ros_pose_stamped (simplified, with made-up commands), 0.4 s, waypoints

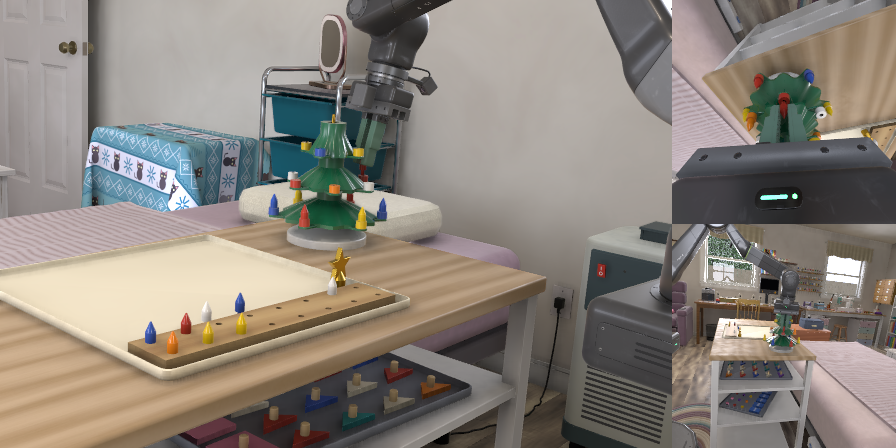R 666 17 933, 3 24 -97, -99 12 0, 10. Base. Camera -381 1074 1158, 70 -67 -22, -68 -73 6
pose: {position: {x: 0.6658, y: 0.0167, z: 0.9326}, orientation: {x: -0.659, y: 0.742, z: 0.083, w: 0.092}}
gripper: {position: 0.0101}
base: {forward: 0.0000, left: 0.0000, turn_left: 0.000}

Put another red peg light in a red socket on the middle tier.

pose: {position: {x: 0.6652, y: 0.0169, z: 0.9289}, orientation: {x: -0.659, y: 0.742, z: 0.081, w: 0.092}}
gripper: {position: 0.0073}
base: {forward: 0.0001, left: 0.0002, turn_left: 0.000}
